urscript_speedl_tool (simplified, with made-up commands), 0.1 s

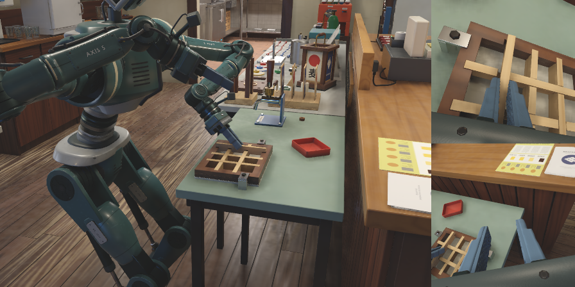R 20 223 926, 83 52 20, 24 -1 -97, 36. L 74 506 1252, 65 70 -30, -28 -15 -95, 11. Base. Camera 552, 0 37 93, 100 0 0

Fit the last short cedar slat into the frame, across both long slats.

right: speedl(in_tool([0.000, 0.000, 0.000, 0.00, 0.00, 0.00]), a=5)
right: rq_move(172)
left: speedl(in_tool([-0.002, -0.023, -0.001, 0.10, 0.03, 0.00]), a=5)
left: rq_move(255)
set_base([0.000, 0.000, 0.00])
